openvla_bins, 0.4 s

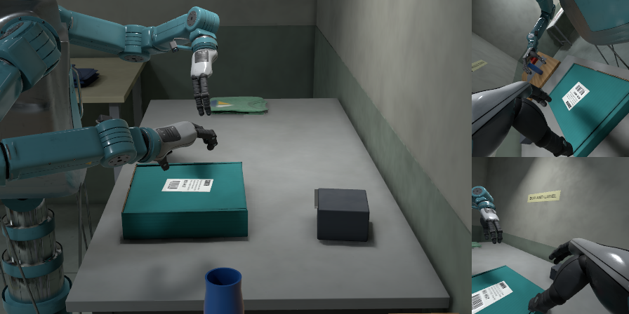R -101 -7 1349, 15 41 90, 87 -49 8, 84, tips 15 -3 124, 21 96 125, 4 96 125. L -76 -129 1652, 15 95 29, 4 -30 95, 88, tips 15 5 124, 21 -99 126, 4 -98 125. Base. Camera 681, -1 -94 -35

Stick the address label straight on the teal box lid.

133 124 113 131 128 127 255 128 124 127 128 132 127 128 133 128 127 110 144 128 128 128 255 128 131 127 128 124 127 128 124 128 128 128 128
